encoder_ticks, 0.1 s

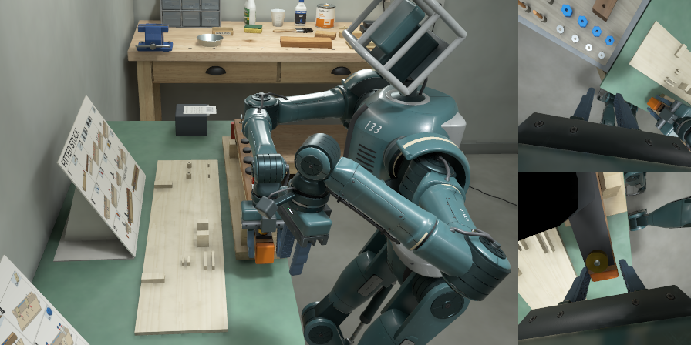R joints 90 -11 -91 80 -90 89 1, 367 153 945, 0 1 -100, -100 0 0, 52. L joints 105 86 -75 110 -78 109 -136, 358 419 1113, 14 -7 -99, 28 -96 10, 36. Torso joints 382. Base. Camera 523 1261 1733, -11 -88 -47, -99 11 3
3071,1921,1017,2953,1023,3057,2057,52,3247,3026,1200,3302,1166,3293,501,36,382,0,0,2048

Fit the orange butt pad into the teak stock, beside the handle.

3087,1908,1031,2937,1036,3071,2053,52,3247,3026,1200,3302,1166,3293,501,76,382,0,0,2048
